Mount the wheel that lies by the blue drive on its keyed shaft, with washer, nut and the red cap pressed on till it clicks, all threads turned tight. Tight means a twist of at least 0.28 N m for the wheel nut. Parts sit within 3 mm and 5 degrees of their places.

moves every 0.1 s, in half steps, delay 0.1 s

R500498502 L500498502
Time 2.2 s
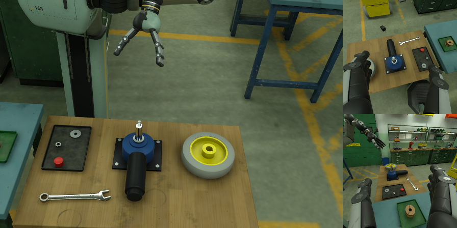C543 R348683491597508477478491403126t500425645i523574647m500574647r477574647e275703579 L489678507482573434404502529126t500576645i523426647m500426647r477426647e548661599

R500496502 L500494502
R498488502e500488500 L498486502e500488498
R499474504e500474500 L498476502e500474500
R499462504e500462500 L499464504e500464500
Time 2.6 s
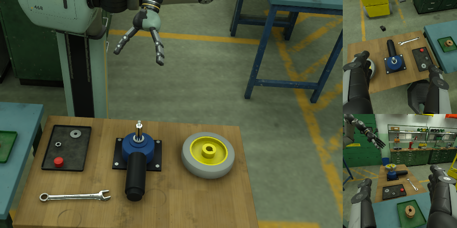C543 R348682490597508477478492403126t500425645i523574647m500574647r477574647e275703579 L489676506481573434404502529126t500576645i523426647m500426647r477426647e548660599

R501454504e502458498 L501454504e501460494
R500446502e501454494 L501446504e502456488
R500452502e501456496 L500452502e500456490
R500456502e500458498 L498456502e501458494
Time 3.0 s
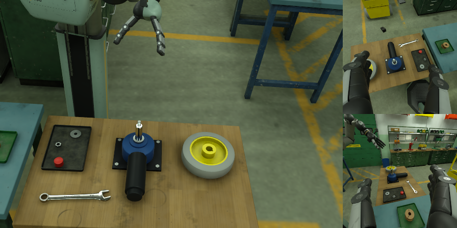C543 R348671491597508477478492403126t500425645i523574647m500574647r477574647e275694579 L489665507481573434404502529126t500576645i523426647m500426647r477426647e548651598

R498458502e500460498 L498458502e499460496
R499462504e500462498 L500462502e500464498
R499464504e502464500 L500464502e500464498
R500460502e502460498 L499460504e500460498
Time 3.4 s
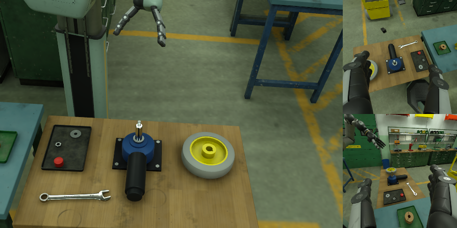C543 R348663491597508477478492403126t500425645i523574647m500574647r477574647e275685579 L489657506481573434404502529126t500576645i523426647m500426647r477426647e548642597

R500458502e502458498 L499456504e499460496
R500456502e500458498 L500456502e499458496
R501460504e500462498 L500462502e499462496
R499464504e502464500 L499466504e500464498
